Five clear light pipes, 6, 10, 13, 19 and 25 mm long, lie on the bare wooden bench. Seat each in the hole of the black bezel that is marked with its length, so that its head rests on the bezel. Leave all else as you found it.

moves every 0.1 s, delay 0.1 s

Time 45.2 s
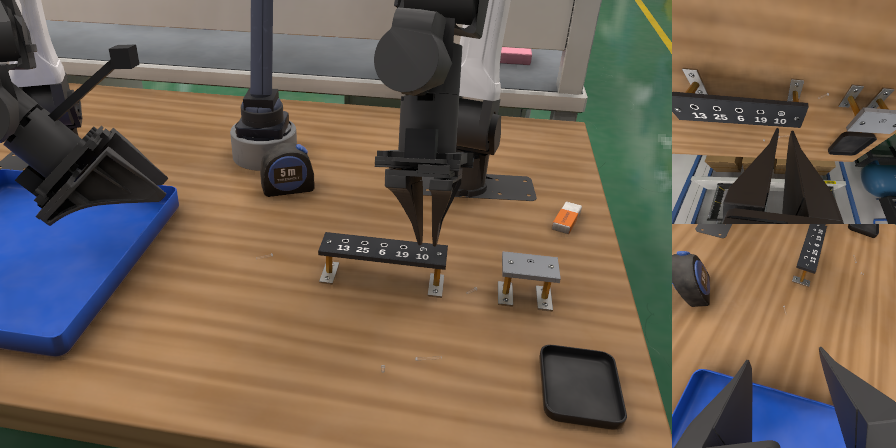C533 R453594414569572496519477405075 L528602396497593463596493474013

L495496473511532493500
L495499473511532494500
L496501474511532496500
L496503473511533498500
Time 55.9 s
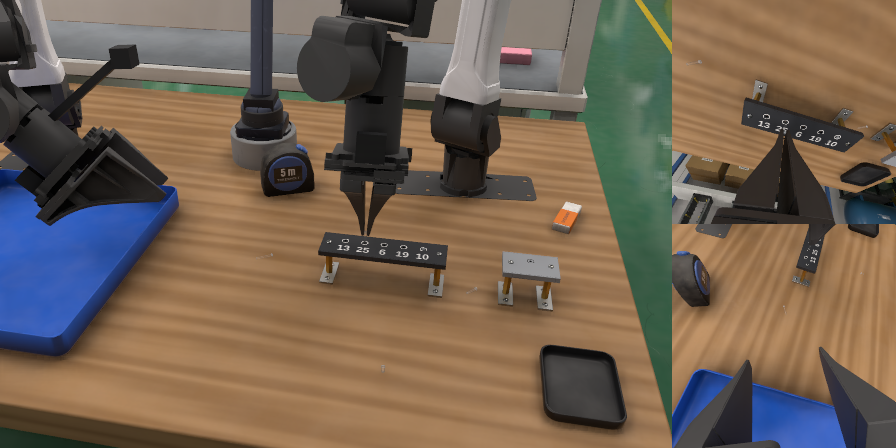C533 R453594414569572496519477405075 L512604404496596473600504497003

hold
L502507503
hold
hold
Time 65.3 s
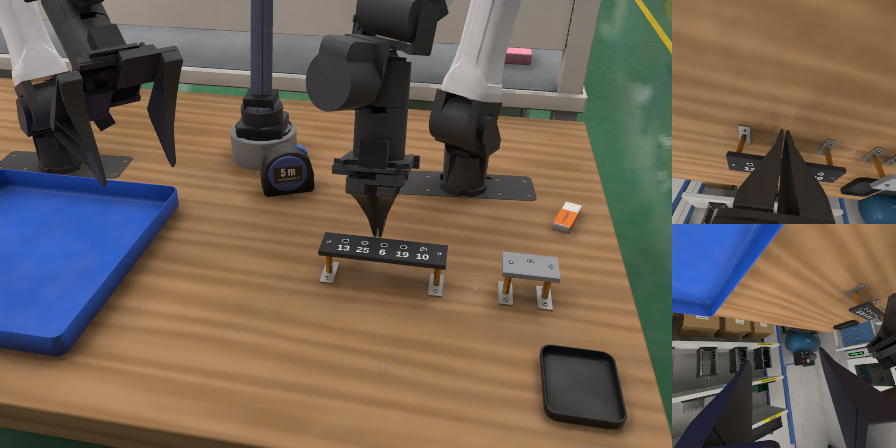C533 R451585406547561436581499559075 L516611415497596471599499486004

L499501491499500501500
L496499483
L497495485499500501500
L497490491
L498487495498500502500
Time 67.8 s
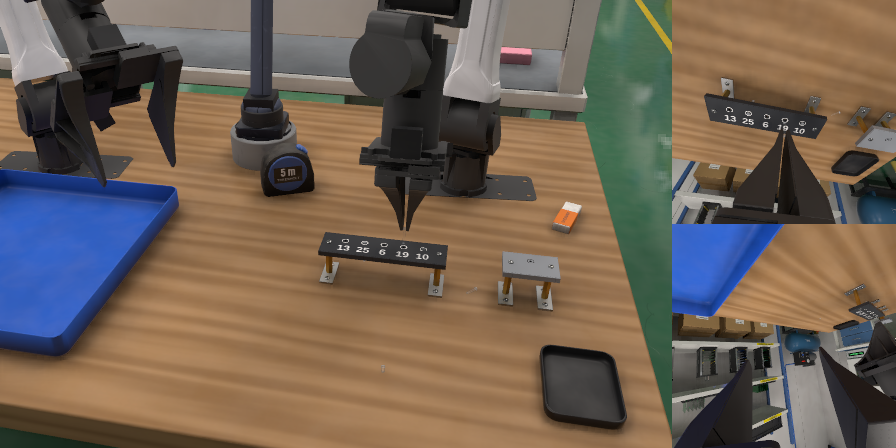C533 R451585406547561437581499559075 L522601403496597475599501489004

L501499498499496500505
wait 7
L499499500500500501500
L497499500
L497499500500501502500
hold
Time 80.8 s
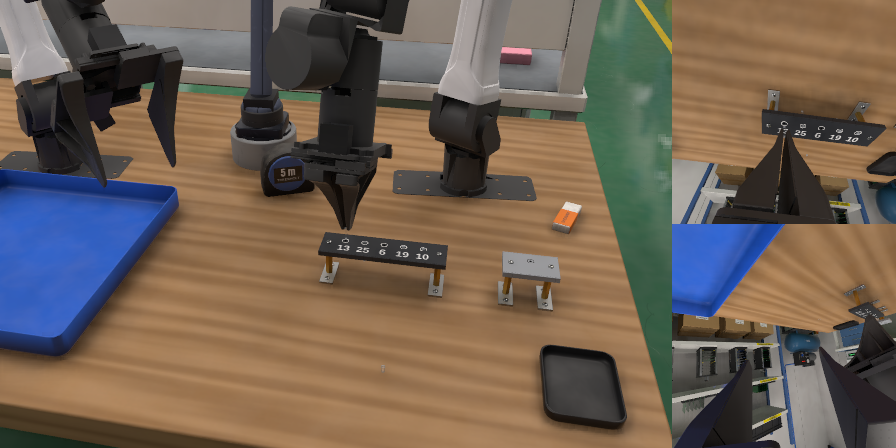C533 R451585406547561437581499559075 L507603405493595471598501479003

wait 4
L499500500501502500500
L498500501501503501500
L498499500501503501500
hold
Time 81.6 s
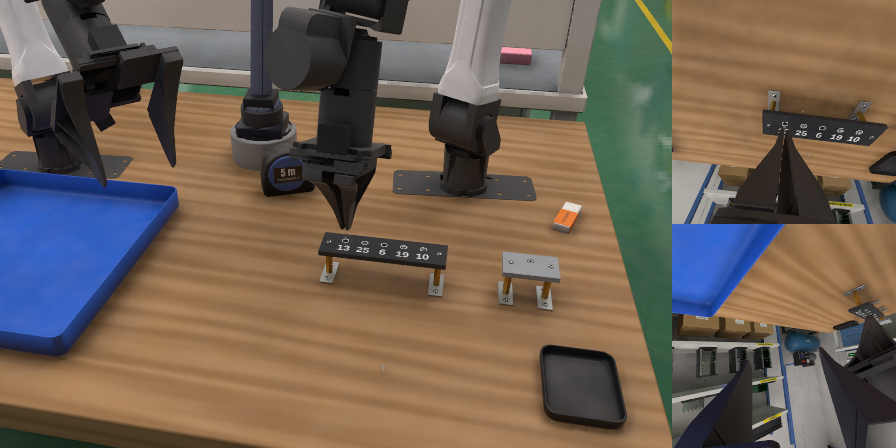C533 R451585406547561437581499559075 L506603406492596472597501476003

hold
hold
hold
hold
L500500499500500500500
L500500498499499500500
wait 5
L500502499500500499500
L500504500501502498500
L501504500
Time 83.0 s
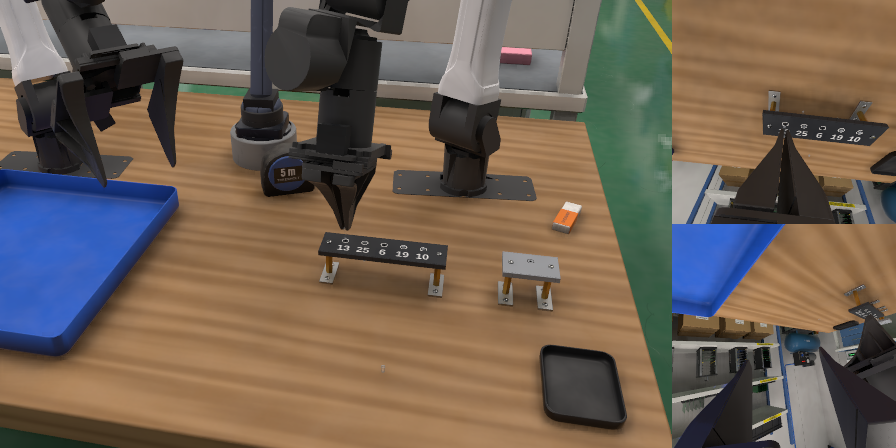C533 R451585406547561437581499559075 L506603406492596472597501476003

L501504500501501499500
L501504500502500499500
L501506501502500498500
L503508504503500497500
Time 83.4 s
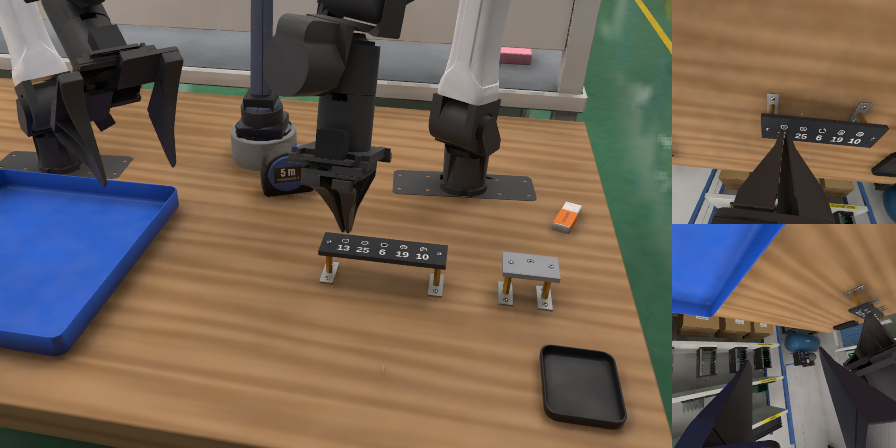C533 R451585406547561437581499559075 L507604406493596473597500475003

L505510507504500497500
L506510507504499497500
hold
L506507508504500497500
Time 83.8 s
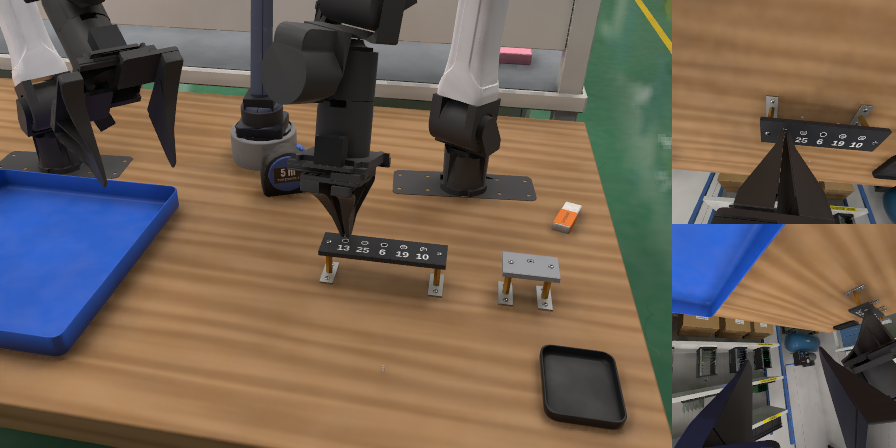C533 R451585406547561437581499559075 L507605406494596474597499475003

hold
L505506507
L503507505502500498500
L500508502501500499510
L500507501
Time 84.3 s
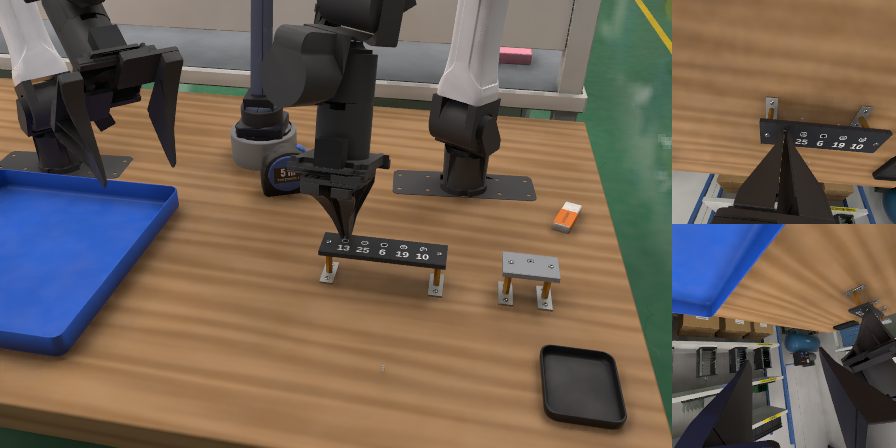C533 R451585406547561437581499559075 L506606406494596474597499475003

hold
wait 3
L499501498
L501495491502499499500
L502492474504496499500
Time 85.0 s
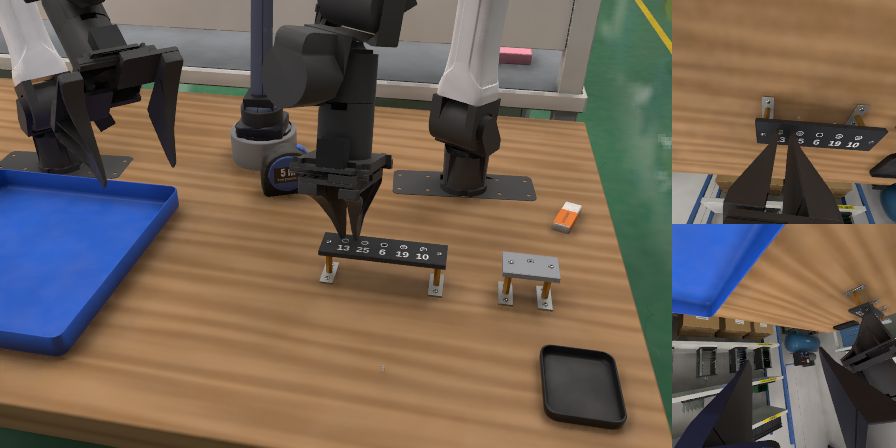C533 R451585406547561437581499559075 L508606405496596474597497475013

L504491456505493500500
L508494442506491501500
L512500439507490500500
L514510440508490500500
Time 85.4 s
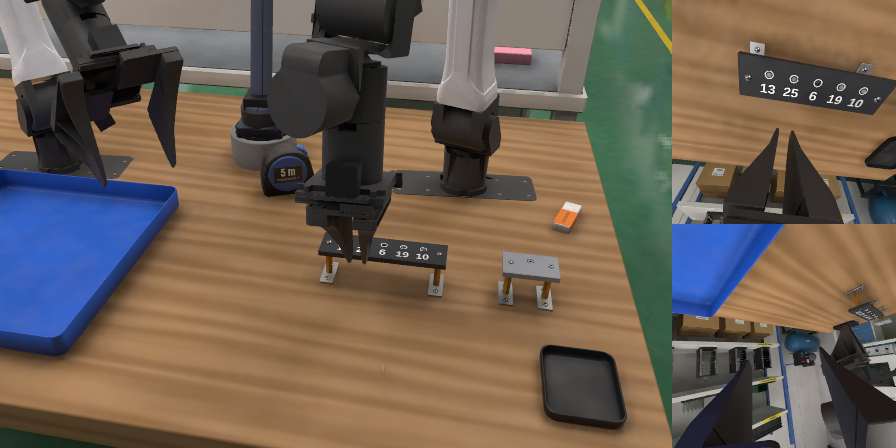C533 R451585406547561437581499559075 L510603387499598480599498485013

L515519447508491500500
L511527460506493501500
L506531475504495501500
L503528489
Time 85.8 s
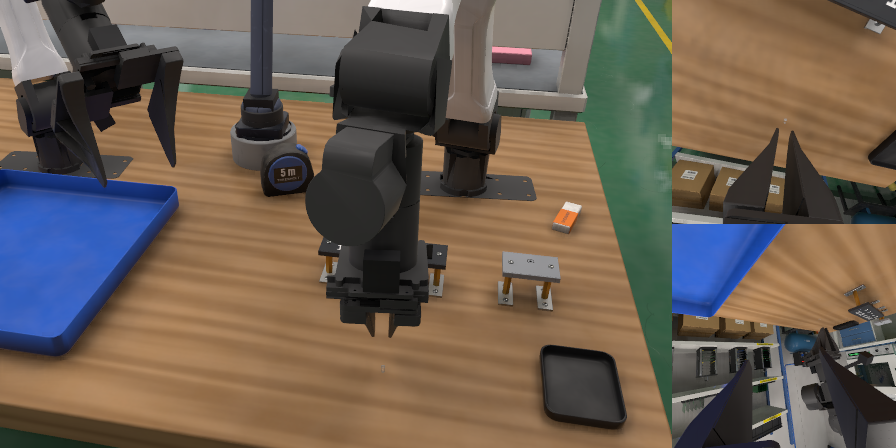C533 R451585406547561437581499559075 L514610369501599487600499497013

L501523496502499501500
L500514500501500501500
L501510502
hold
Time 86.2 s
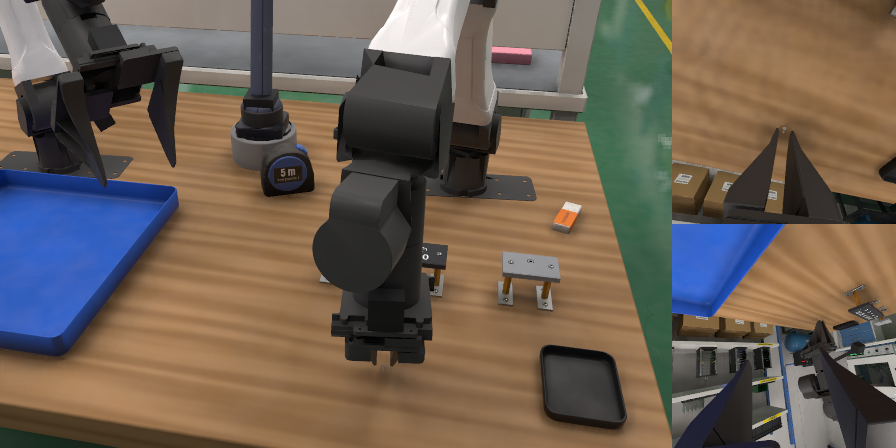C533 R451585406547561437581499559075 L515616367501599488600499498013

hold
L500507499501500500500
L500508498
L500509498
L500508498
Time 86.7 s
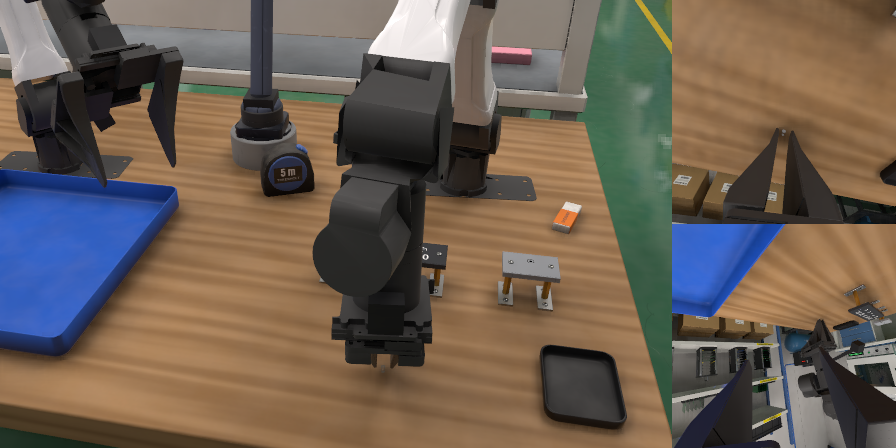C533 R451585406547561437581499559075 L515617367501599489600499498013

L500509499501500500500
L500510500
L500511500502500499500
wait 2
L501511500501500500497
L500511500501500500496
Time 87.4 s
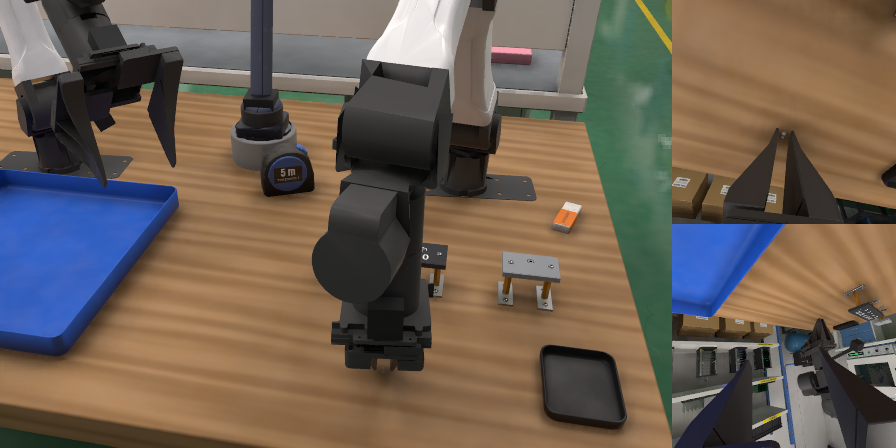C533 R451585406547561437581499559075 L515617367501599489600498498013

hold
L502511500501500498497
hold
hold
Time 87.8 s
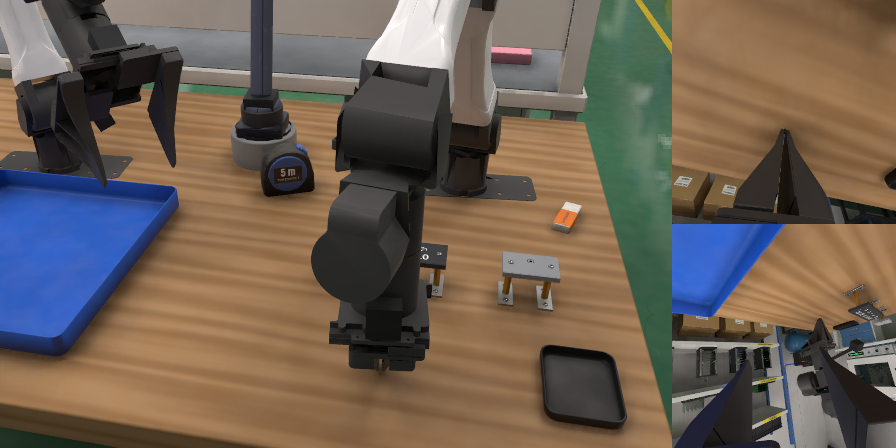C533 R451585406547561437581499559075 L514617367500599489600500498003

L504509499501499498500
L504499498500496498500
L504489498499492498500
L503488497499485498500
L503490496499479498500
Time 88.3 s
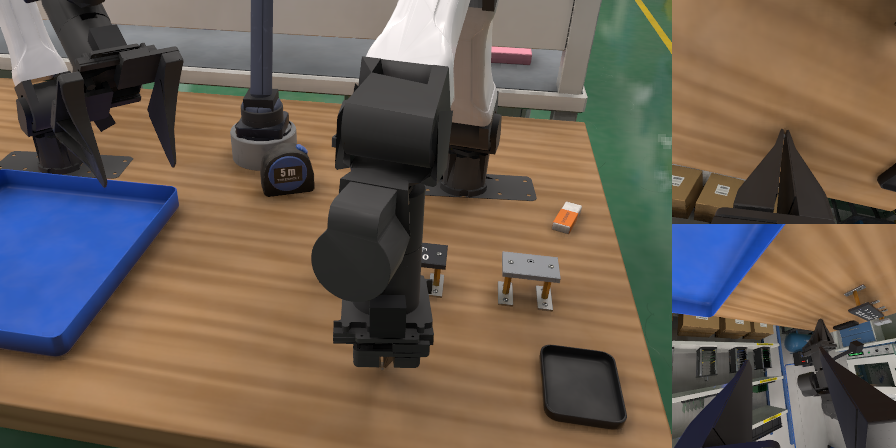C533 R451585406547561437581499559075 L515616368502600490600498505003

L502489494498476498500
L502489494497475499500
L503492498498474498500
L504495502499473498500
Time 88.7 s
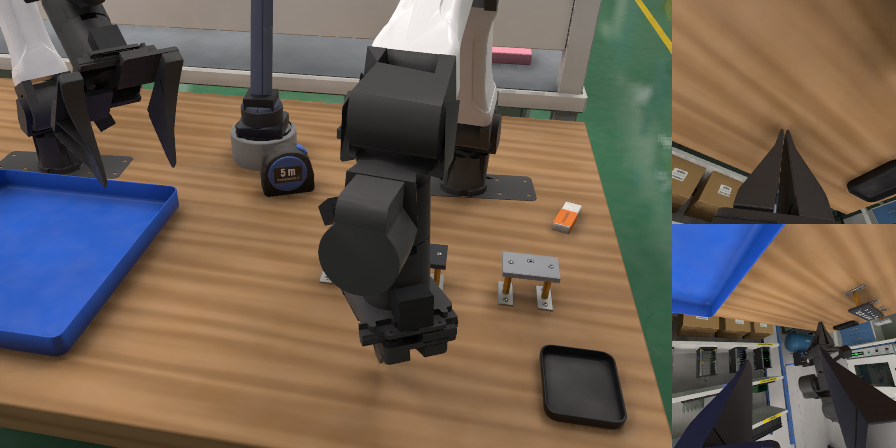C533 R451585406547561437581499559075 L515614367507599491593497536003

L504496502499473498500
L504497501498474498500
L503499500497476497500
L501500500496478498500
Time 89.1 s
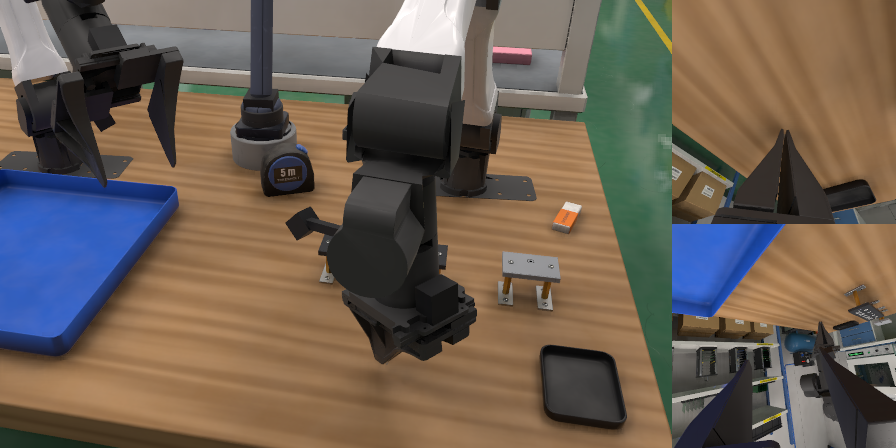C533 R451585406547561437581499559075 L515615367512599493575496566003

L501501499497483498500
L501500499497488499500
L501499499
hold
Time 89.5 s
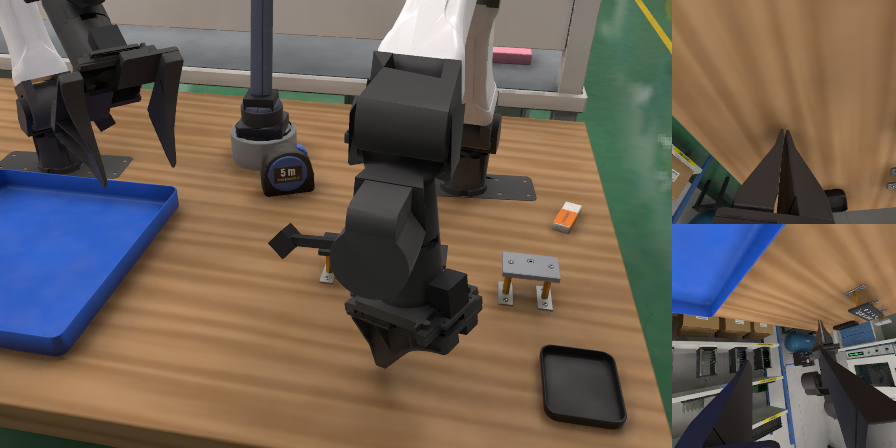C533 R451585406547561437580499559075 L515616366515599493560496580003

hold
L500506500500499499500
L501514502501500499510
L501515502
hold
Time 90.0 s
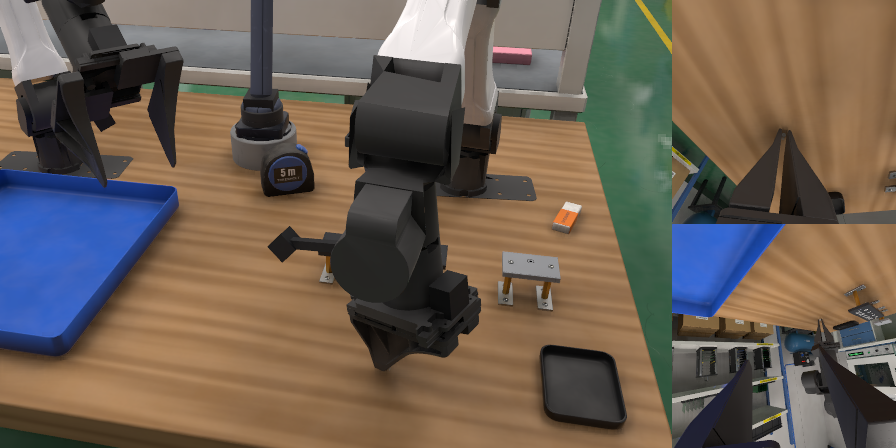C533 R451585406547561437580499559075 L515617367515599494559496580013

hold
L500501501502503500500
L499492500502507501500
L497491500504516501500
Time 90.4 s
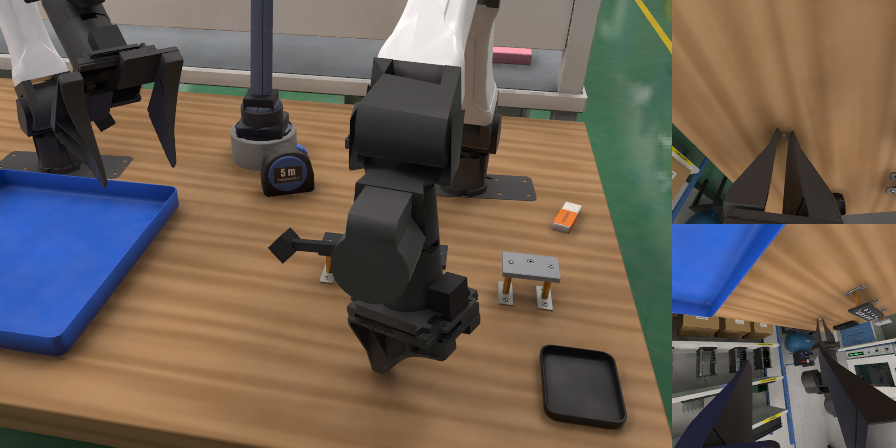C533 R451585406547561437581499559075 L515617367515599494560496580013

L496495498505525501500
L497497497507531502500
L497498499507534502500
L497499500507535503500
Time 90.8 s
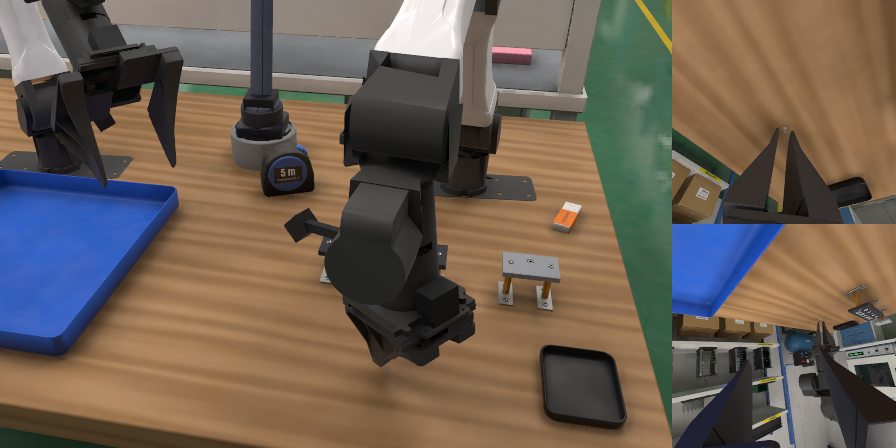C533 R451585406547561437580499559075 L515614367513599496581492558013

L497500501507536503500
L497500501507537503500
L497500501507537503500
L497501501507536503500
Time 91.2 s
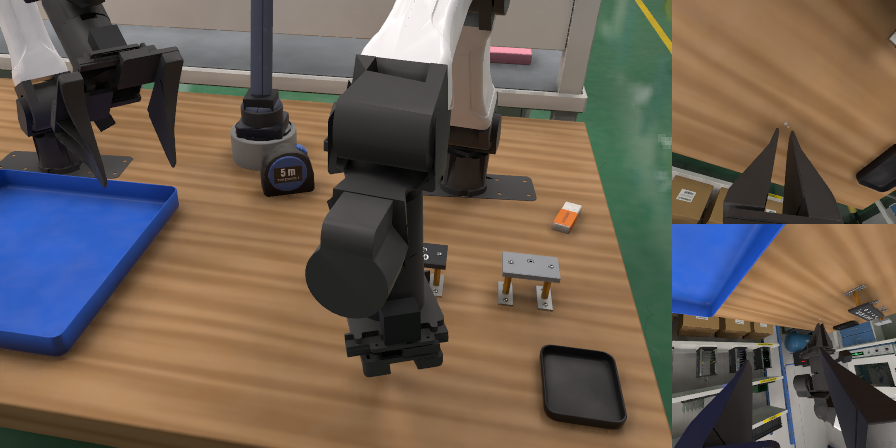C533 R451585406547561437580499559075 L514613366508600499599492513013

L497501501506537504500
L497502502505537504500
L497501502505536504500
L498499503505536505500
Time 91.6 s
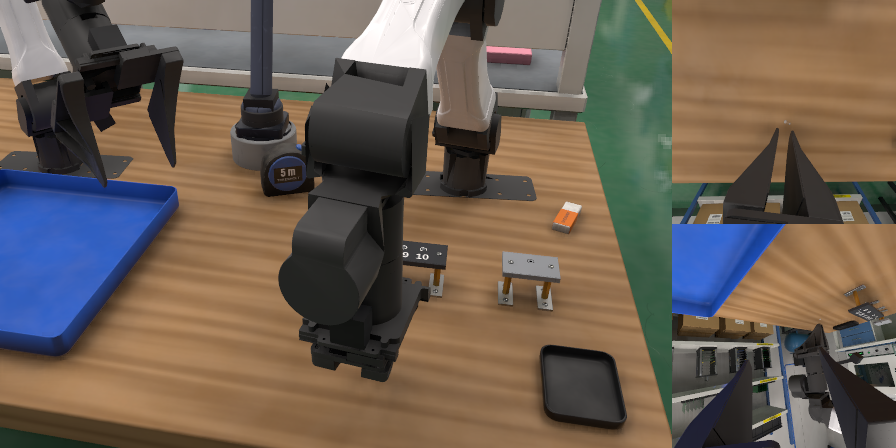C533 R451585406547561437580499559075 L514613366504600502593497464013

L499496504504536505500
L498497502502536506500
L497498501501536506500
L498496501501536507500
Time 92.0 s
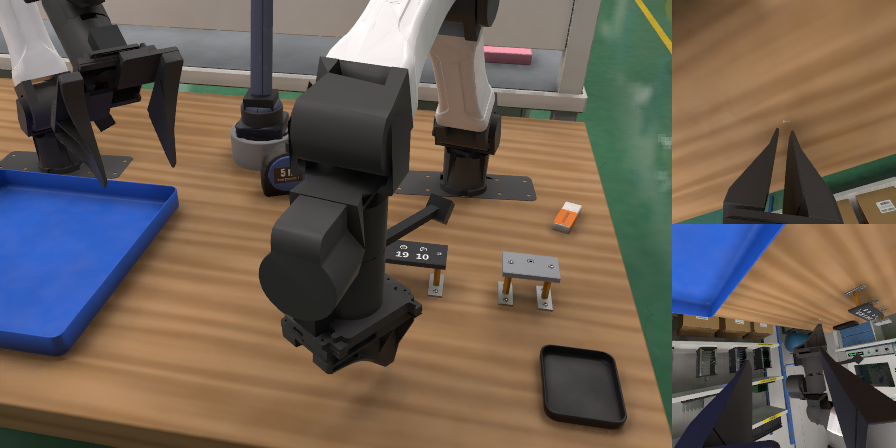C533 R451585406547561437581499559075 L514613367500600506565504425013

L497494500500535507500
L497494500499534507500
L498496500499534507500
L500498500499533508500
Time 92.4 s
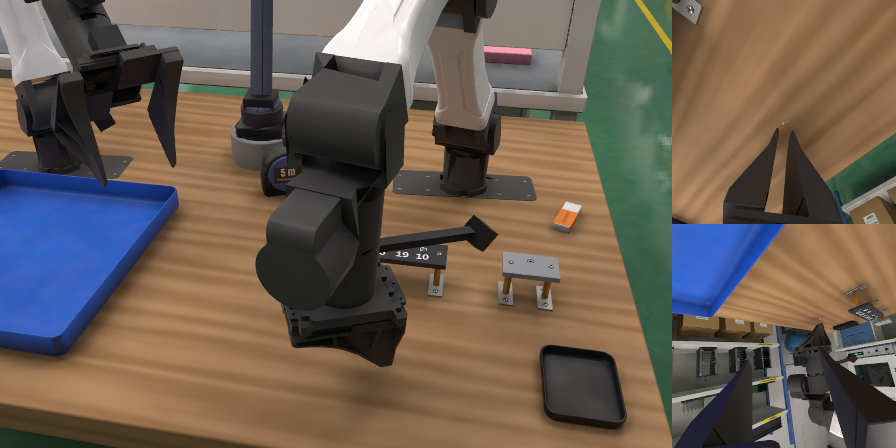C533 R451585406547561437580499559075 L515613367497600509524510403013

L501498500499531508500
L500498501499530508500
L501498500499529508500
L502499499498528508500
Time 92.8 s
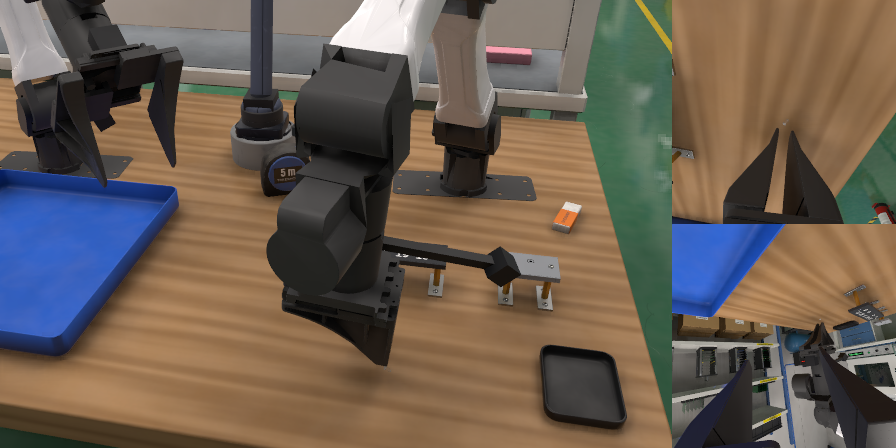C533 R451585406547561437580499559075 L515614368493599513479511403013

L503500498498526507500
L502500499498521506500
L500501499498516506500
L500500499498509504500
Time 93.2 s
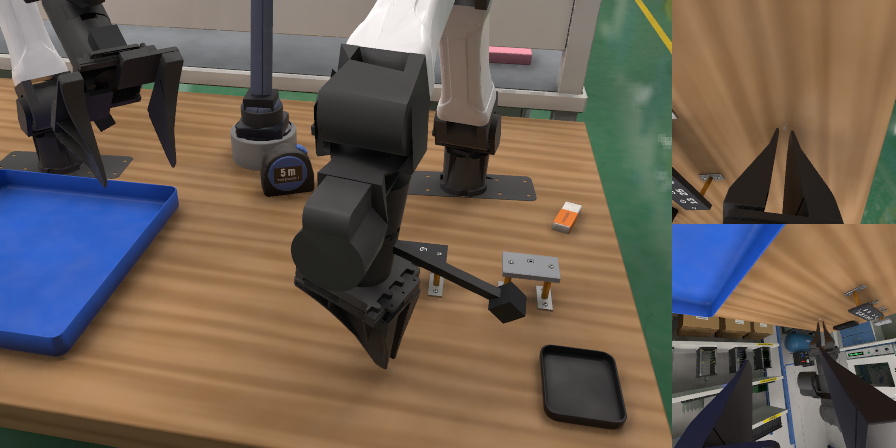C533 R451585406547561437580499559075 L516615368490598516446508416013

hold
hold
hold
L498502499499500502500
L496507499501500502500
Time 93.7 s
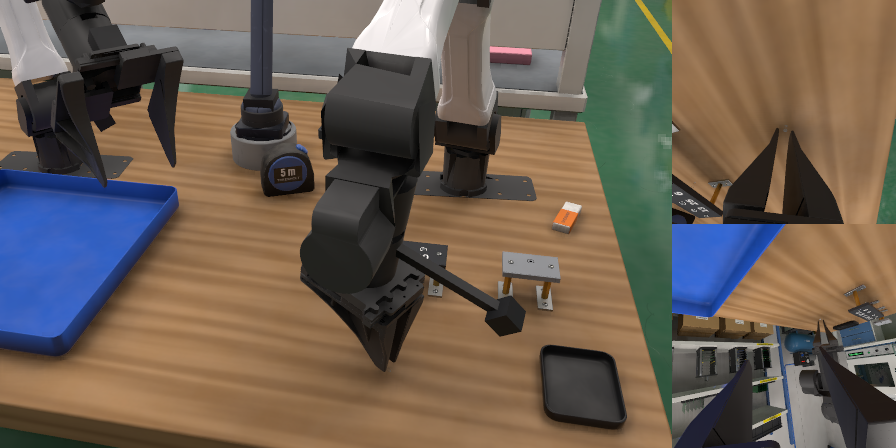C533 R451585406547561437580499559075 L516616368489598517440507421013

L497508499
L499508499502500501500
L499510499
L498511500502500500500
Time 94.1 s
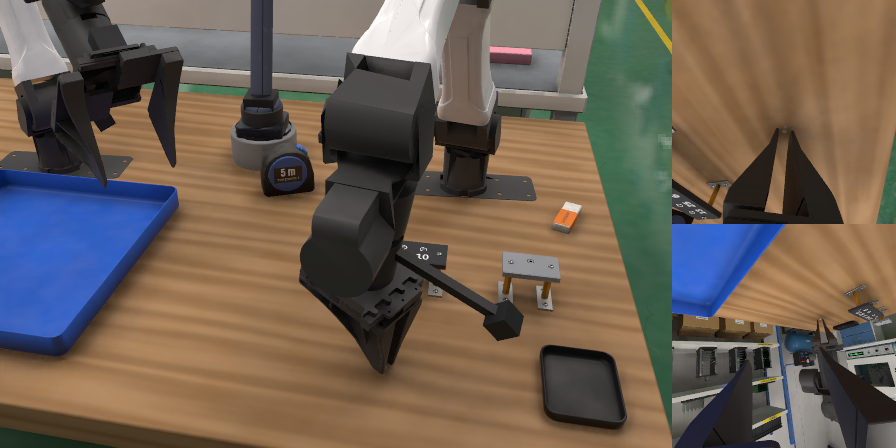C533 R451585406547561437580499559075 L516617368488598517440507421013

hold
hold
L500511500502499500497
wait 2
L499511501503500500497
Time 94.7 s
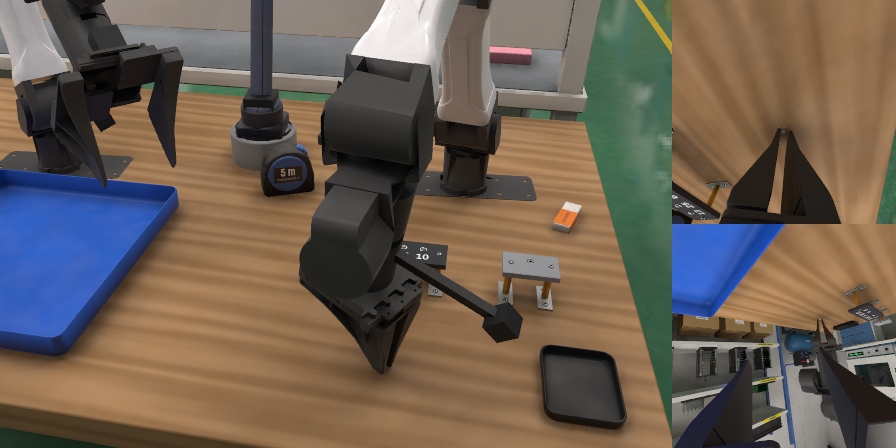C533 R451585406547561437580499559075 L515617368488598517440507421010

hold
hold
L500502502501498499500
L500488503499494498500
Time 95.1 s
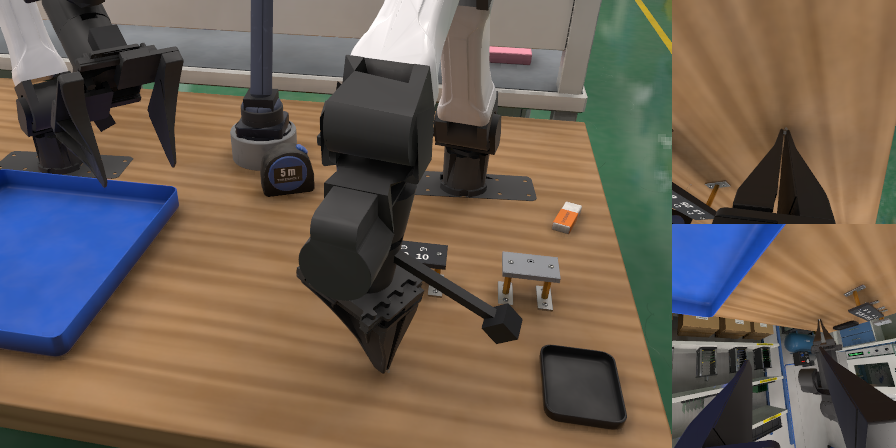C533 R451585406547561437580499559075 L515617368488598517440507421004

L501478505499485496500
L498473508498475494500
L495473509497468493500
L494478509496464494500
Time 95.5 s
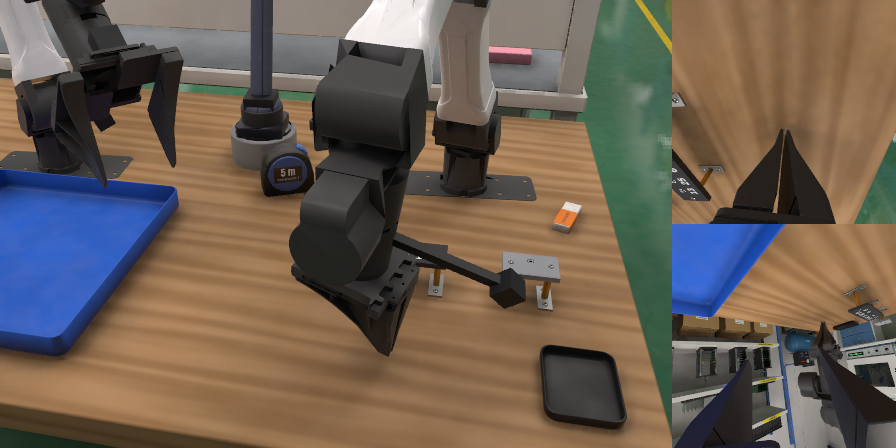C533 R451585406547561437580499559075 L516613371491598516462512408004

L496485510497464494500
L499491514499463493500
L500494515499464493500
L499495516498463493500
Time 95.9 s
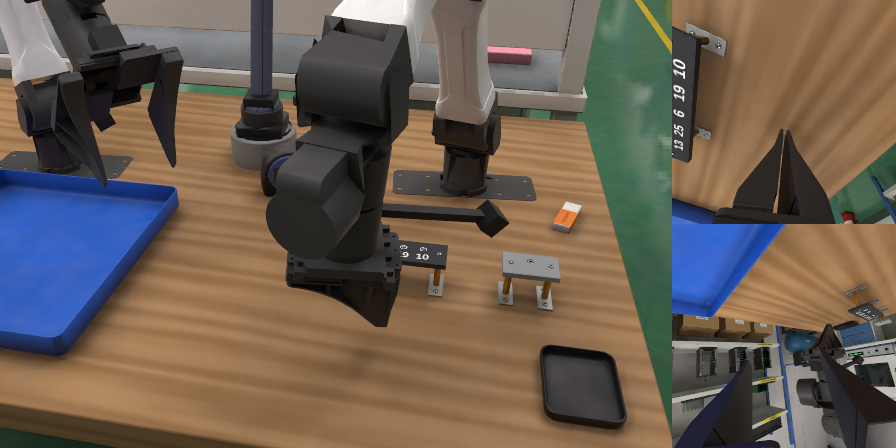C533 R451585406547561437580499559075 L515610376493599512512513402004

L500496516498463493500
L501497514497463494500
L501499513497462494500
L500499513496463495500
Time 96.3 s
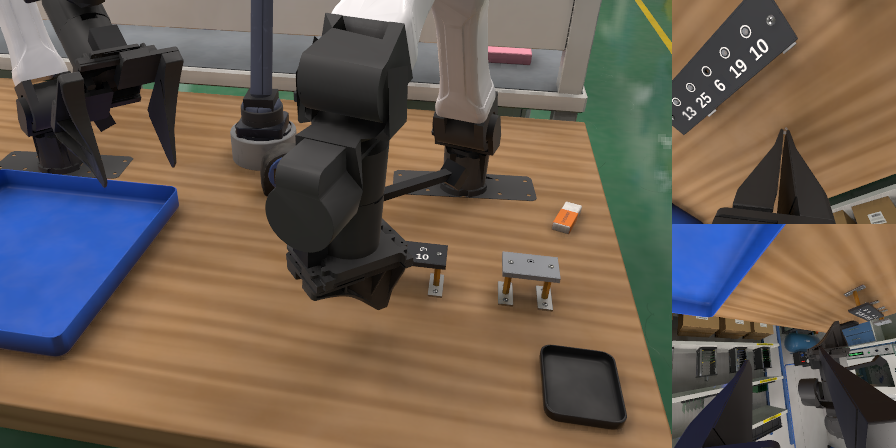C533 R451585406547561437580499559075 L515609383497600509560509421004

L500499512496464496500
L501499512496466496500
L501499510496469496500
L502498509496472497500
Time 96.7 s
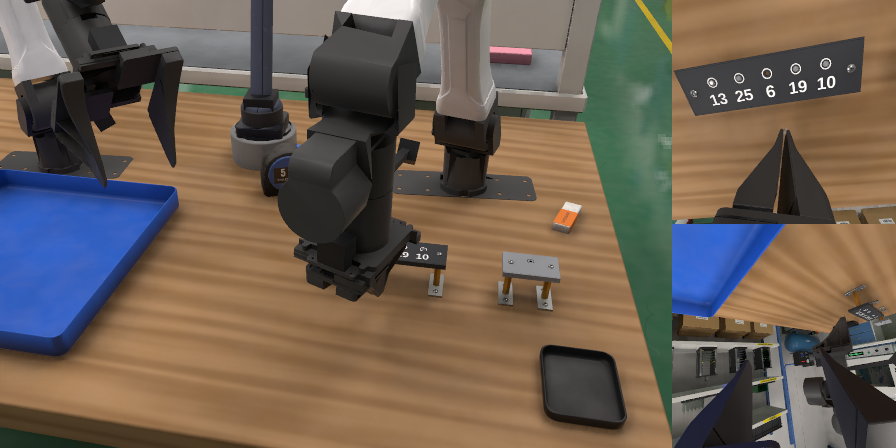C533 R451585406547561437580499559075 L514610388500600506590502457004

L502497506496477498500
L502497504496483498500
L502498502497489499500
L502498500497494500500
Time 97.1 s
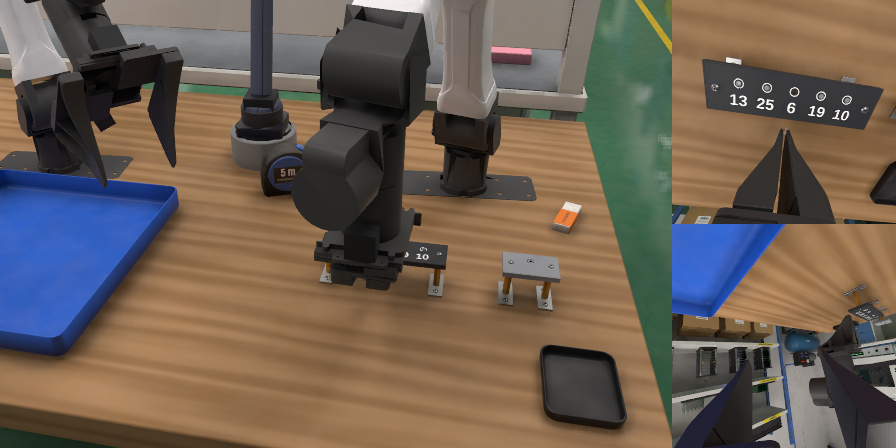C533 R451585406547561437580499559075 L514610391502600504599498484004

hold
hold
hold
L501498502
L500498507498500500500
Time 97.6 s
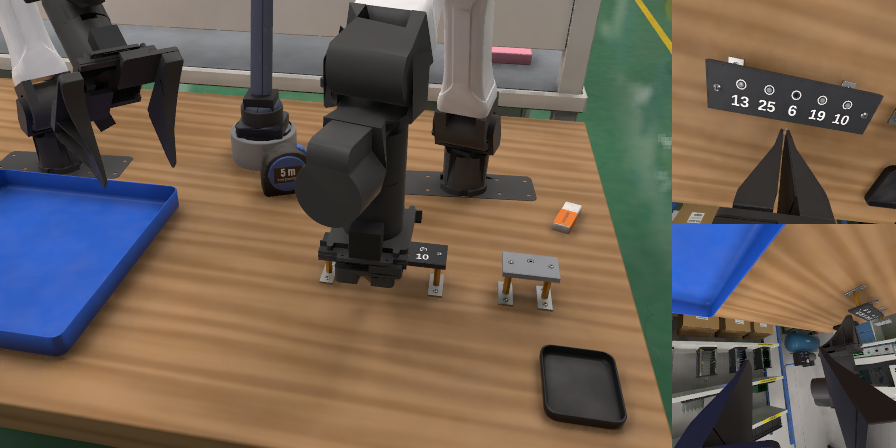C533 R451585406547561437580499559075 L515610392502600503599498486004

L502498510
L502499511
L501499508
L500498504
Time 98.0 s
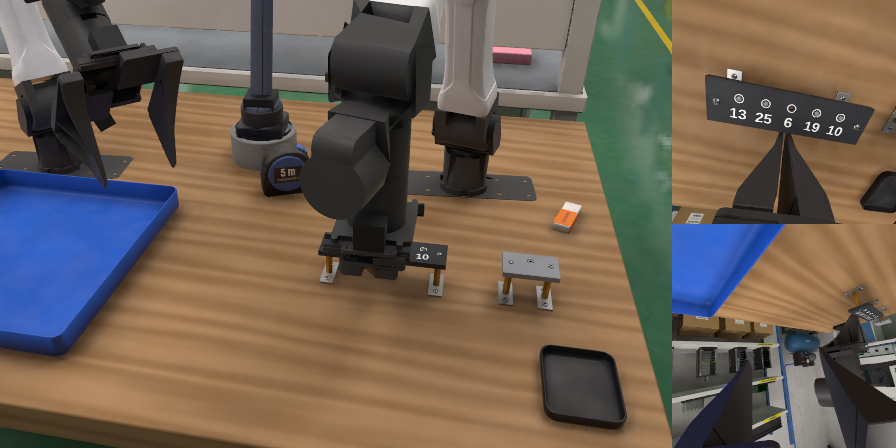C533 R451585406547561437580499559075 L515610395502600503599498486004

L500494502
L500490501
L500487500
L500485500
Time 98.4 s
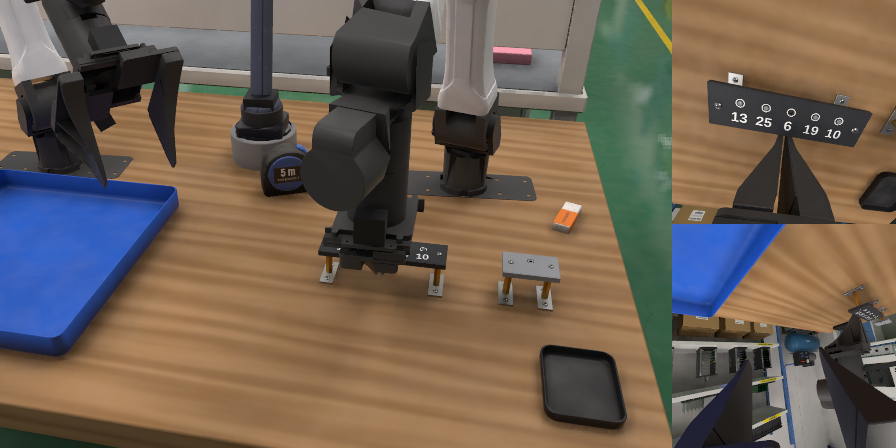C533 R451585406547561437580499559075 L515609396502600502599499486004

L500483499499500500500
L501483498
L500485498497500500500
L499489500494501500500
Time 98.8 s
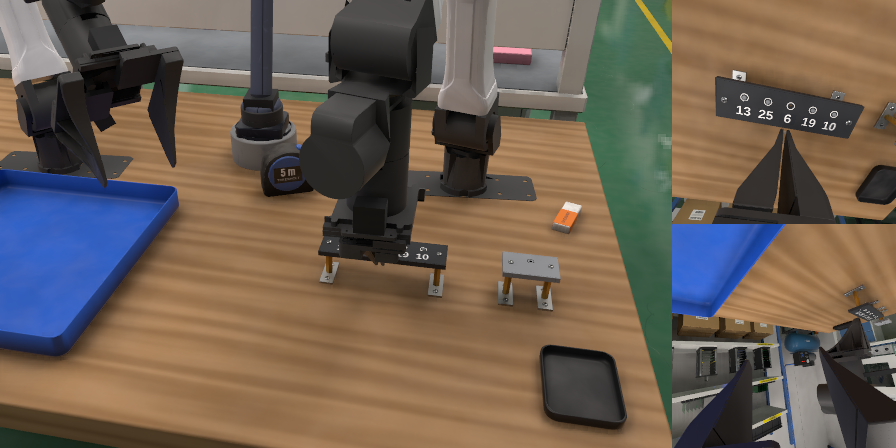C533 R451585406547561437580499559075 L515605396502600503599498486004

L500493502486501500500
L501497507479502501500
L502500510473502503500
L503500509472502504500
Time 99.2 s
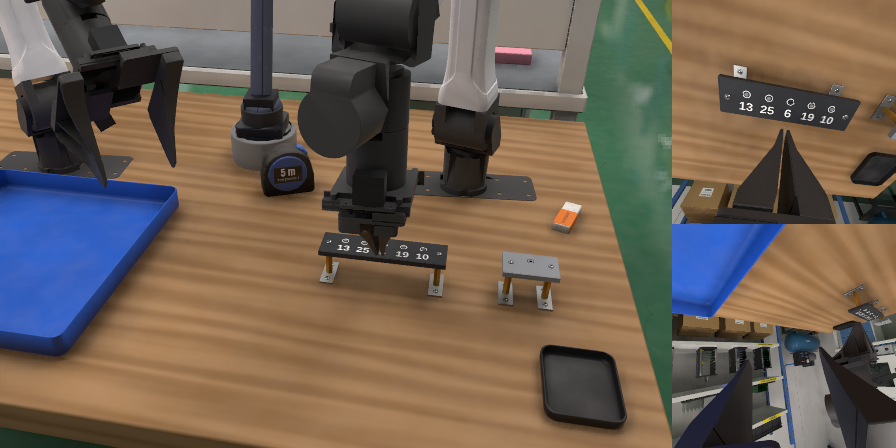C533 R451585406547561437580499559075 L515603396501599486599497485004

L503501508473500505500
L503502508474499506500
L503503508477499506500
L503502507480499506500
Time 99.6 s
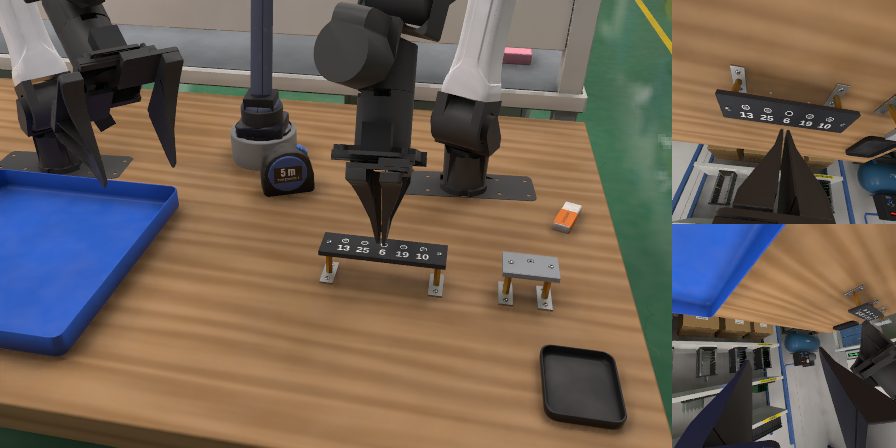C533 R451585406547561437580499559075 L516604399494587452599498484004

L502502505485498506500
L502501504489498505500
L501501503493499503500
hold
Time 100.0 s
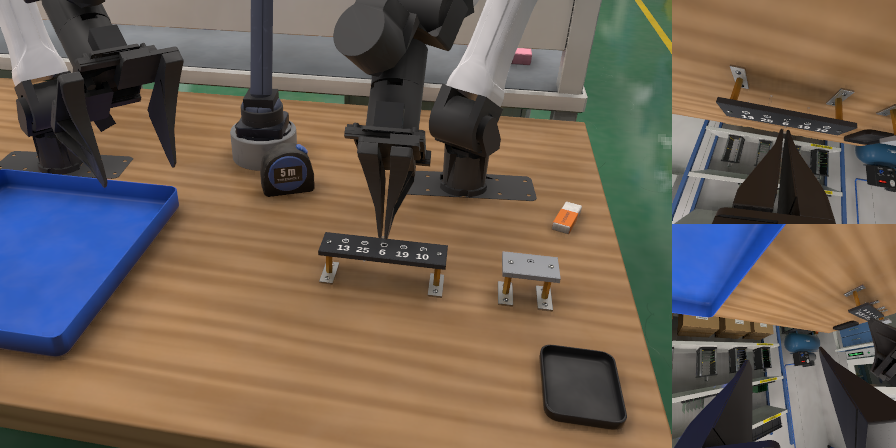C533 R451585406547561437580499559075 L516604401488574434599503485004

hold
L501501500499499500500
L501501500500499500497
L500500500504500499500
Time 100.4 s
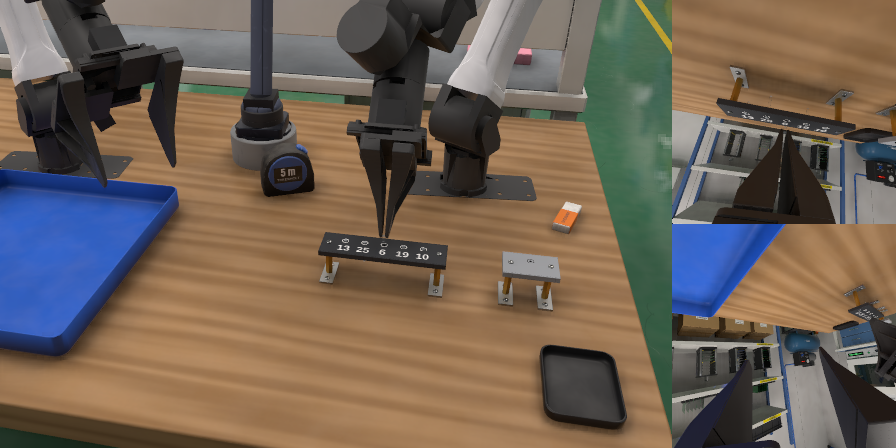C533 R451585406547561437580499559075 L516604402487573432599503485004

L500499500510501497500
L499498500515501497505
L499497499516500497500
L500498499515500498500
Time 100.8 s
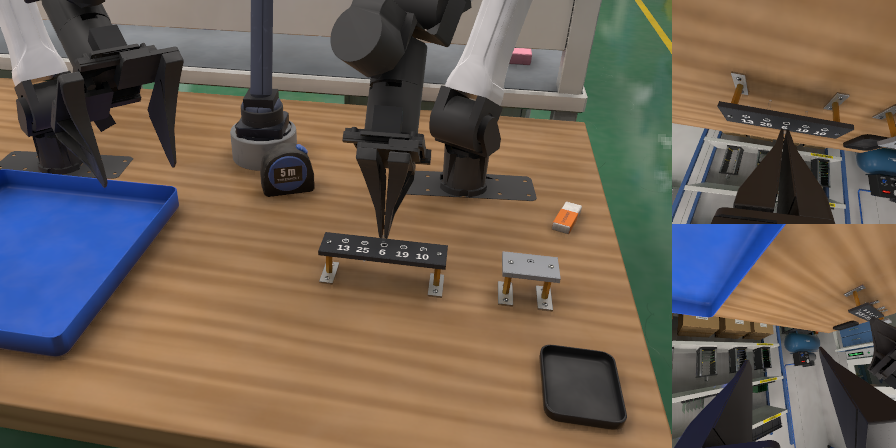C533 R451585406547561437580499559075 L517604402490582444599502485003

L500499499513500499500
L500500500509500499500
hold
hold
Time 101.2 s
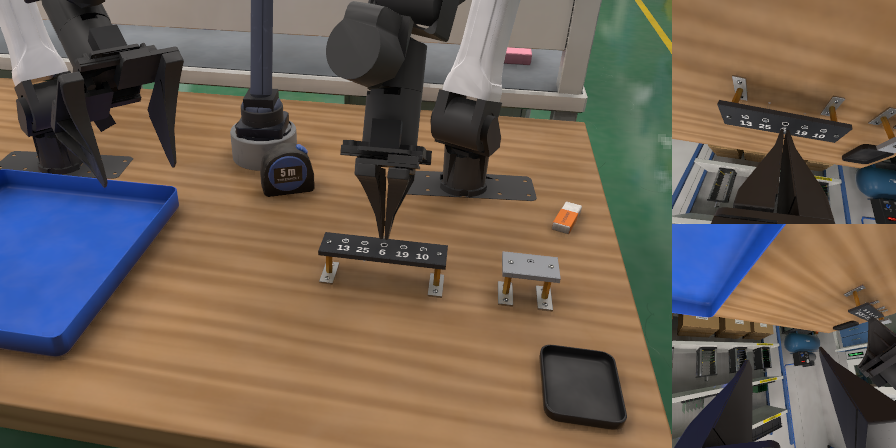C533 R451585406547561437580499559075 L517605402492589456599501486003

hold
L500498499500497501500
L500499498499494501500
L501499498499494501500
hold
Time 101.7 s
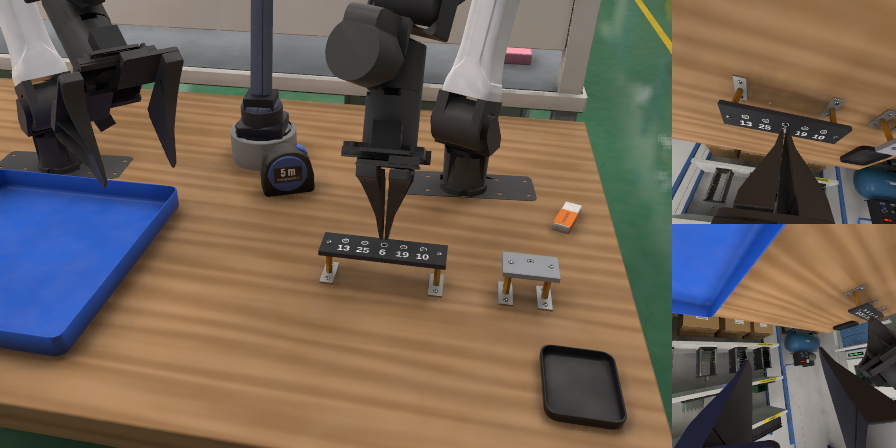C533 R451585406547561437580499559075 L517605402493589455599502489003

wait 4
L500501500500499500500
L500503500501498500500
L501504500
L500504500502499499500
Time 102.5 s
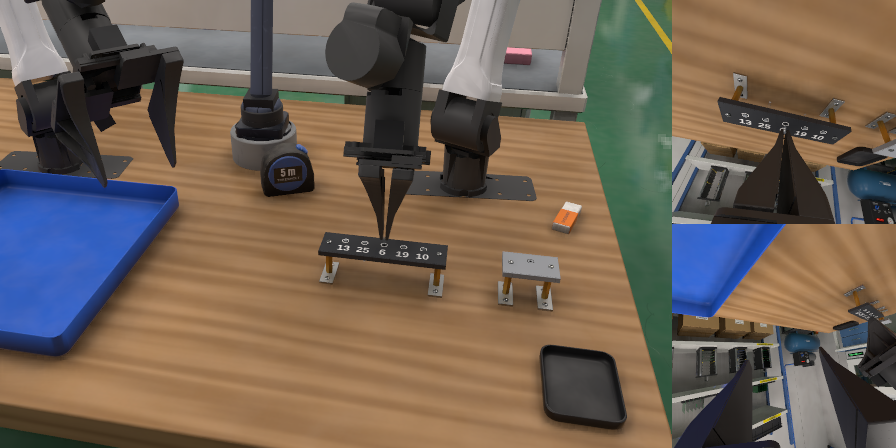C533 R451585406547561437580499559075 L517605402494589455600503492003

L501505500
L501505501502500499500
L503507505503500498500
L506510508504500497500
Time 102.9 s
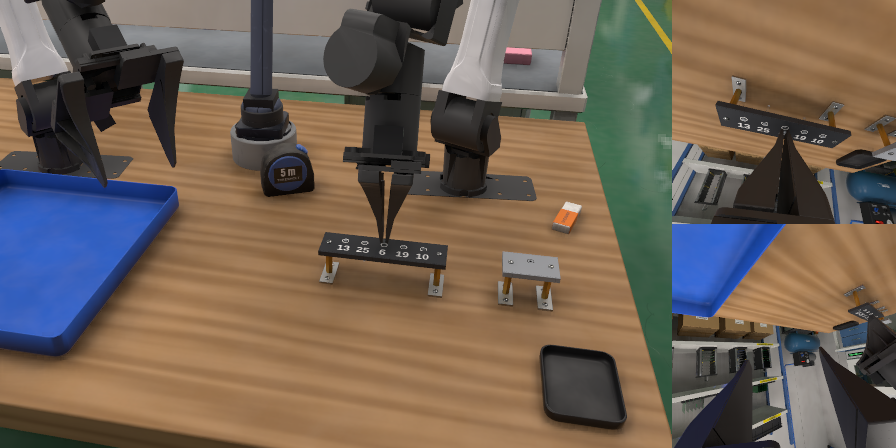C533 R451585406547561437580499559075 L517606402495590457600502492003

L507510509505500497500
L506509509
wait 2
L506509509504500497510
hold
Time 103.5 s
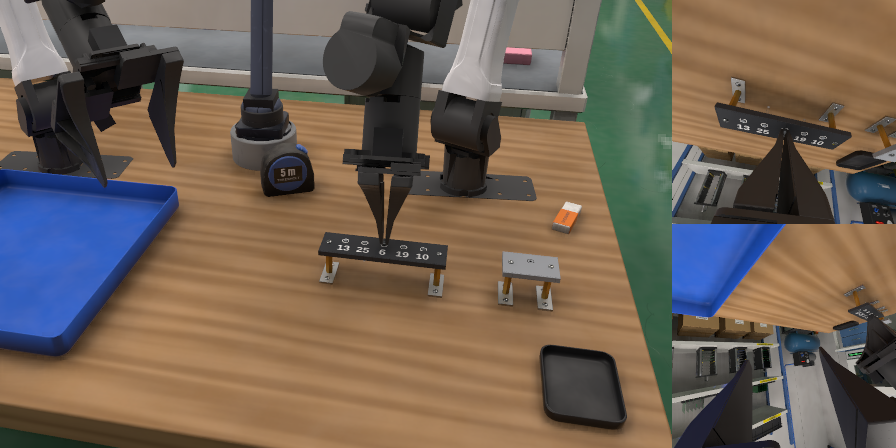C533 R451585406547561437580499559075 L517606402495590457600501492003

L508509509
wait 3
L504496504501502499500
L500481499497504503540
L497461496491510506540
